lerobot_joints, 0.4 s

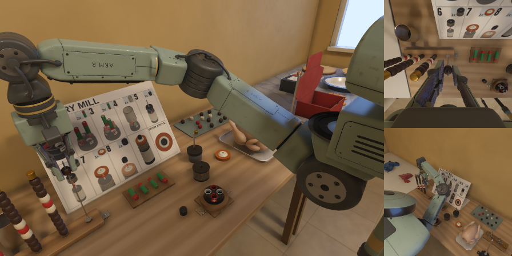R joints -5 116 -83 74 -72 102 -98, 638 407 206, 9 0 -100, 0 -100 0, 18. Torso joints 579. Base. Camera 153 421 510, 67 -55 -50, -65 -75 -5
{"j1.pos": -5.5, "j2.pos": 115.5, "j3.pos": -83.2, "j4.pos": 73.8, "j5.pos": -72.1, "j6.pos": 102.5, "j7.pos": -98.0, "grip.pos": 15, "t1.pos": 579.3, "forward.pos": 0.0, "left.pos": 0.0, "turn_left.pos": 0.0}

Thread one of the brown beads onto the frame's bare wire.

{"j1.pos": -1.6, "j2.pos": 113.2, "j3.pos": -85.3, "j4.pos": 93.7, "j5.pos": -88.3, "j6.pos": 94.8, "j7.pos": -85.2, "grip.pos": 13, "t1.pos": 578.8, "forward.pos": 0.1, "left.pos": 0.0, "turn_left.pos": 0.0}
